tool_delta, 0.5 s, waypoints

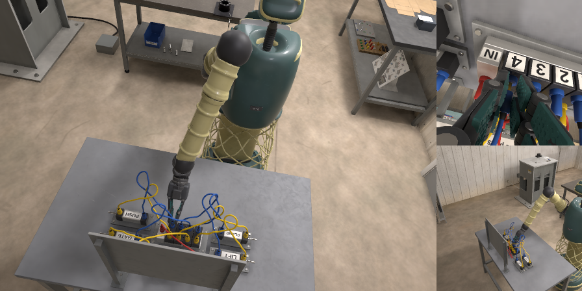R -43 1201 543, -10 73 -67, 99 1 -15, 13. Base. Camera 1299, 9 79 61, 99 -11 0

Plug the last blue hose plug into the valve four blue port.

R503499504500500500494 B500500500
